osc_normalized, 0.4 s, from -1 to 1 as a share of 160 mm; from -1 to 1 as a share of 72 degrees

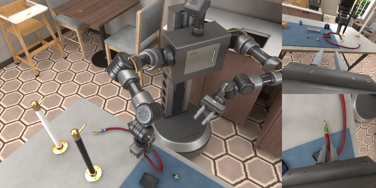R 516 -516 86, -7 3 -100, -46 89 6, 11. L 476 -211 135, 33 -89 -31, -94 -34 0, 36. Camera 980 -665 969, -66 22 -72, 35 94 -4

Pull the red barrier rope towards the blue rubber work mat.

[-0.071, 0.048, -0.191, 0.025, 0.001, -0.350, 1.00, 0.000, 0.000, 0.000, 0.000, 0.000, 0.000, 0.34]
